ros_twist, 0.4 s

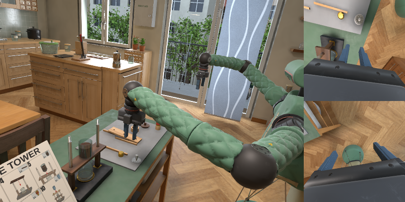R 658 -185 261, 0 0 -100, 0 -100 0, 110. L 697 642 188, -1 1 -100, -99 -13 0, 30. Base. Camera 244 1307 660, 45 -82 -35, -86 -51 10

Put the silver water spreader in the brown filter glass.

right_twist: {linear: {x: 0.001, y: 0.000, z: -0.001}, angular: {x: 0.00, y: 0.00, z: 0.00}}
right_gripper: {position: 0.110}
left_twist: {linear: {x: 0.004, y: -0.134, z: -0.188}, angular: {x: 0.00, y: 0.00, z: 0.00}}
left_gripper: {position: 0.030}
cmd_vel: {linear: {x: 0.000, y: 0.000}, angular: {z: 0.000}}
